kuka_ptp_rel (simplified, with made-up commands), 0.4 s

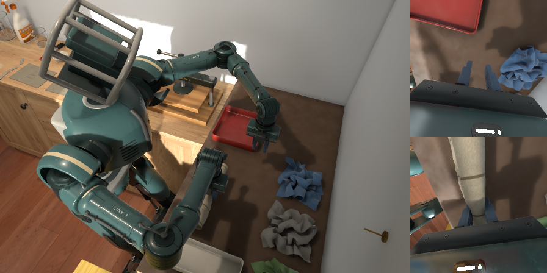R joints 88 18 -97 108 -94 84 -2, 367 -6 77, 0 0 -100, 100 5 0, 24. L joints 93 48 -97 97 91 -86 -44, 487 236 111, 1 1 -100, 100 -5 1, 30. Torso joints 396. Base. Camera 529 -540 1017, -21 63 -75, 95 33 1

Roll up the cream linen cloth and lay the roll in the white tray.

R: PTP_REL {A1 1.11, A2 2.21, A3 0.78, A4 1.46, A5 1.46, A6 0.89, A7 -11.33}
R: GRIP(14.6)
